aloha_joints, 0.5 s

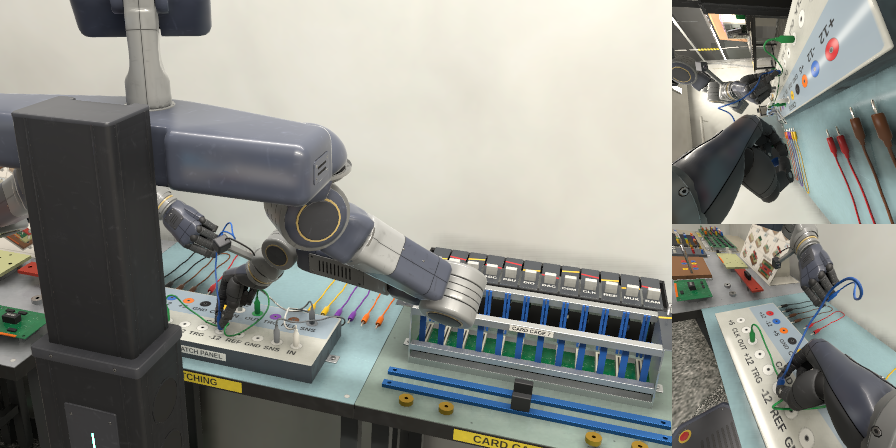R joints 51 52 -117 125 34 -53 55, 265 34 67, -29 30 -91, 77 63 -4, 0, tips 11 38 123, 16 56 125, 7 45 63, -10 43 56, -22 42 51. L joints 62 62 -91 80 123 -75 -152, 470 142 100, 49 -62 -62, 79 62 0, 0, tips 17 -38 106, 19 -51 108, 6 -45 63, -10 -43 56, -22 -42 51. Torso joints 560. Base. Camera -829 -551 787, 88 28 -39, 31 -95 1
[1.076, 1.075, -1.581, 1.399, 2.146, -1.308, -2.659, 0.00, 0.017, -0.038, 0.106, 0.019, -0.051, 0.108, 0.006, -0.045, 0.063, -0.010, -0.043, 0.056, -0.022, -0.042, 0.051, 0.884, 0.910, -2.048, 2.179, 0.588, -0.918, 0.968, 0.00, 0.011, 0.038, 0.123, 0.016, 0.056, 0.125, 0.007, 0.045, 0.063, -0.010, 0.043, 0.056, -0.022, 0.042, 0.051, 0.560, 0.000, 0.000, 0.000]

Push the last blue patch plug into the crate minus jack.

[1.073, 1.077, -1.579, 1.395, 2.147, -1.309, -2.659, 0.00, 0.018, -0.044, 0.103, 0.020, -0.047, 0.105, 0.006, -0.045, 0.063, -0.010, -0.044, 0.056, -0.021, -0.042, 0.051, 0.894, 0.894, -2.083, 2.149, 0.562, -0.896, 0.961, 0.00, 0.020, 0.073, 0.105, 0.024, 0.022, 0.105, 0.007, 0.045, 0.063, -0.010, 0.043, 0.055, -0.021, 0.042, 0.051, 0.559, 0.000, 0.000, 0.000]
